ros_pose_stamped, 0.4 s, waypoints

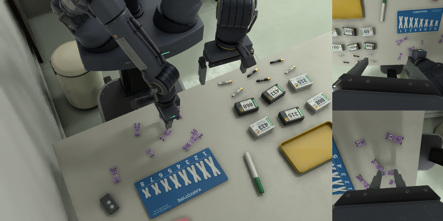R 440 -25 38, 0 0 -100, -99 -12 0, 34. L 476 133 257, 0 0 -100, 0 -100 0, 110. Camera 995 -188 1021, -51 15 -85, 32 95 -2
right_pose: {position: {x: 0.4397, y: -0.0248, z: 0.0378}, orientation: {x: -0.749, y: 0.663, z: 0.002, w: 0.000}}
right_gripper: {position: 0.0343}
left_pose: {position: {x: 0.4765, y: 0.1328, z: 0.2575}, orientation: {x: 1.000, y: 0.000, z: -0.001, w: 0.000}}
left_gripper: {position: 0.1100}

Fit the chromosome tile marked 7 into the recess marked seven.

right_pose: {position: {x: 0.5809, y: -0.0924, z: 0.0435}, orientation: {x: -0.756, y: 0.654, z: 0.001, w: -0.001}}
right_gripper: {position: 0.0316}
left_pose: {position: {x: 0.4767, y: 0.1324, z: 0.2574}, orientation: {x: 1.000, y: 0.000, z: 0.000, w: 0.000}}
